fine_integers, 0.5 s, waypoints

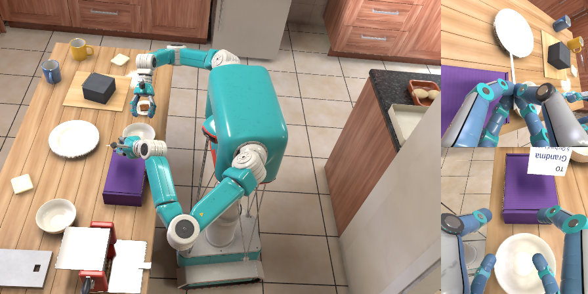R 393 -122 1099, 11 76 -65, 63 -55 -54, 69, tips 0 -42 123, 41 0 123, 0 41 123, -42 0 123. L 471 81 1143, 52 -61 -60, 48 -37 80, 0, tips 0 5 122, 8 0 123, 0 -7 122, -7 0 123. Base. Camera 373 1082 2329, -17 -63 -76, -98 14 11
39327,-12166,109872,-22016,-7292,-4803,6913,0,-4157,12309,4129,0,12325,0,4097,12292,-4219,0,12324,47113,8070,114278,20372,9063,3248,0,0,547,12169,792,0,12285,0,-709,12237,-724,0,12288,0,0,0

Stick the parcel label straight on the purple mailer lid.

39153,-12141,109945,-22017,-7304,-4817,6778,0,-4057,12309,4029,0,12325,0,3997,12292,-4188,0,12320,46943,8096,114359,20366,9050,3264,0,0,-235,11729,-8,400,11785,-100,89,11738,489,0,11574,-270,-49,89
